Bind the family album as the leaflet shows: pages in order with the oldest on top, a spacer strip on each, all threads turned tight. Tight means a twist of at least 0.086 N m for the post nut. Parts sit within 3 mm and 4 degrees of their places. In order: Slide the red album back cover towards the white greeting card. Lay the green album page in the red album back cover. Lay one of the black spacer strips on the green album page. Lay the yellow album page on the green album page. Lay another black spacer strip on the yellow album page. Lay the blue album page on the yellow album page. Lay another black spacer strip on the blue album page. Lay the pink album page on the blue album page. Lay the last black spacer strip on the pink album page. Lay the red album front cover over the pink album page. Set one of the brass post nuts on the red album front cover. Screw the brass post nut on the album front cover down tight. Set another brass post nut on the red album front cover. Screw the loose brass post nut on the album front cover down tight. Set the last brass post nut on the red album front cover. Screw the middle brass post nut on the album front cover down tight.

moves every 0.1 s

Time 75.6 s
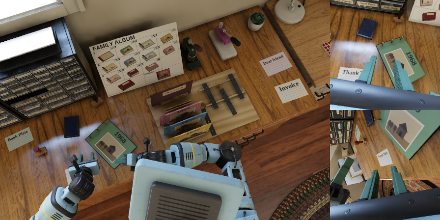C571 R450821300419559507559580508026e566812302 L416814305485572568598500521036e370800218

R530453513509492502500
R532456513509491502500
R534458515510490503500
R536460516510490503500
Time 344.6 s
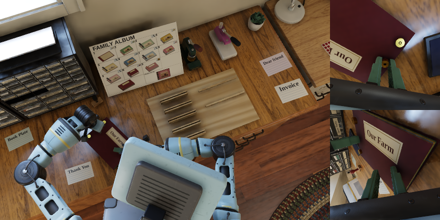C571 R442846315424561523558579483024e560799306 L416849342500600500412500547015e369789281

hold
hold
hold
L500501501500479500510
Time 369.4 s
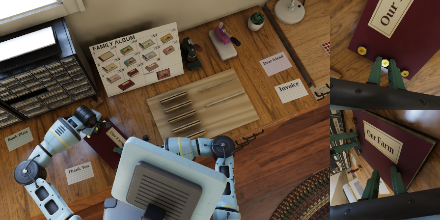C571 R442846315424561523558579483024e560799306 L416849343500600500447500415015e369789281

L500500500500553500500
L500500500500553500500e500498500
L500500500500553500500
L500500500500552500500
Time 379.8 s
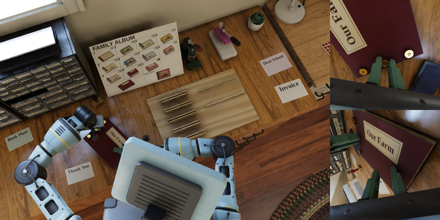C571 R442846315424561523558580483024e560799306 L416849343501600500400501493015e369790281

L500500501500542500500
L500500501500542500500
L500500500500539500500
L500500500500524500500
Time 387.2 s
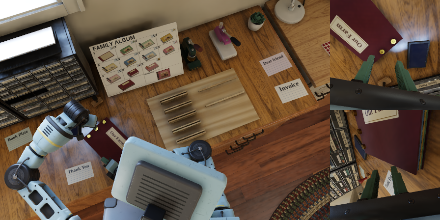C571 R428841302438562549548579462026e537807303 L413823338500600501401500516045e366779278

R487510486500510500500 L485479482499485500500
R493517492500506500500 L491487489499476500500
R498519498 L496494496499460500500
R505516503 L500500500499461500500
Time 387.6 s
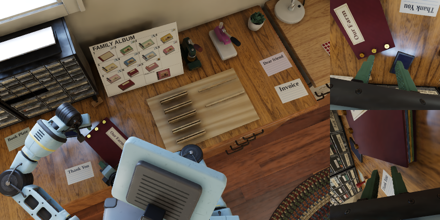C571 R426848299442562553546579458026e529812300 L409818334500600500404500472045e362776273

R516509511500497500500 L501501500500479500500
R524502516500495500500e533493510 L500500500500494500500
R527500519500494500500e538490510 L500500500
R527500519500494500500e540490509
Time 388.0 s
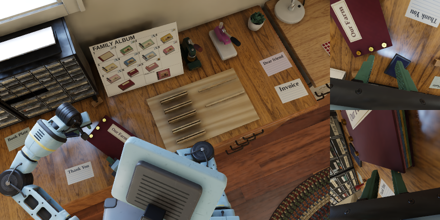C571 R436849305438562549548579462026e540811303 L409818334501600500408500462045e362776273

R528501520500494500500
R528500519500494500500
R528499519500494500500
R527499518500494500500
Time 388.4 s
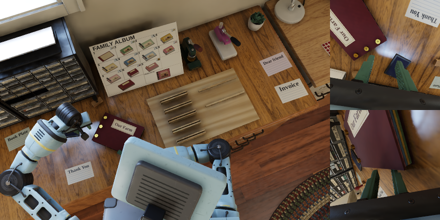C571 R446849312435562544551579466026e557807305 L409818334501600500408500462045e362776273

R524499517500494500500
R518500513500496500500
hold
hold
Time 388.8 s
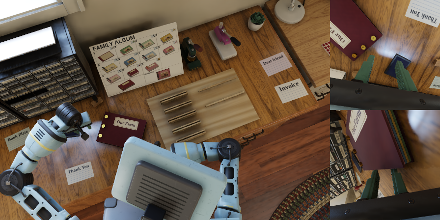C571 R454849318432561540553579469026e567804304 L409818334501600500407500462045e362776273

hold
R500500500
R500499499500500500524
R500493492
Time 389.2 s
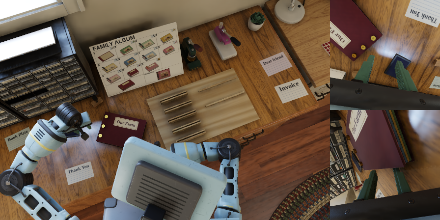C571 R454849317432561540553579469041e567804304 L409818334501600500407500462045e362776273

R500484484
R505473480e502483503
R511464480
R515460481
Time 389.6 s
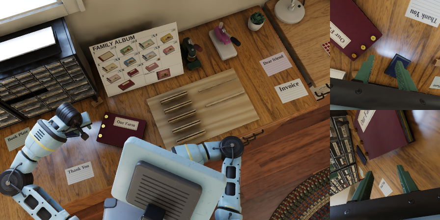C571 R457836309432561540553579469050e568798305 L409818334501600500407500462045e362776273

R515462482
R512469486
R508477490
R504488495
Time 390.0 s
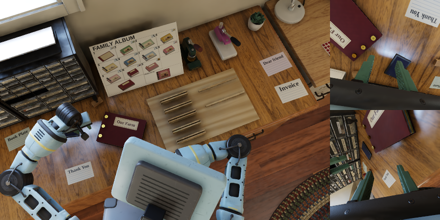C571 R461825303432561540553579469050e572789305 L409818334501600500407500462045e362776273

hold
R500500500
hold
hold
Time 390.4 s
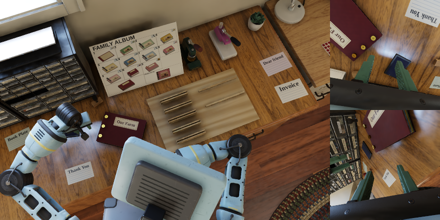C571 R461824303432561540553579469050e572788305 L409818334501600500407500462045e362776273

hold
hold
hold
hold
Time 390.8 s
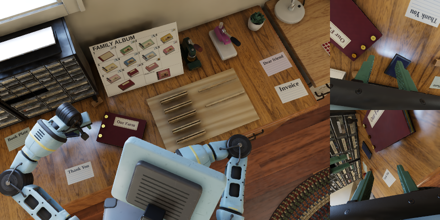C571 R461824303432561540553579469050e572788305 L409818334501600500407500462045e362776273

done
